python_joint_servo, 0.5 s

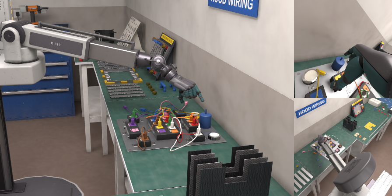R joints 18 80 199 -27 -32 49, 831 -279 114, 31 -4 -95, 66 -71 24, 64, tips 16 -9 122, 16 103 119, 6 36 86, -8 29 76, -18 31 69. Torso joints 698. Base. Camera 382 -1828 678, 14 93 -33, 99 -15 0
arm.servo_j([0.308, 1.389, 0.199, -0.475, -0.558, 0.857])
arm.gripper.move(0.064)
arm.move_thumb(0.016, -0.009, 0.122)
arm.move_index(0.016, 0.103, 0.119)
arm.move_middle(0.006, 0.036, 0.086)
arm.move_ring(-0.008, 0.029, 0.076)
arm.move_little(-0.018, 0.031, 0.069)
torso.move(0.698)
base.move(0.000, 0.000, 0.000)

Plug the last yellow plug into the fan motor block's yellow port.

arm.servo_j([0.254, 1.406, 0.251, -0.451, -0.775, 0.652])
arm.gripper.move(0.045)
arm.move_thumb(0.015, 0.005, 0.122)
arm.move_index(0.016, 0.091, 0.122)
arm.move_ring(-0.009, 0.031, 0.078)
arm.move_little(-0.017, 0.033, 0.071)
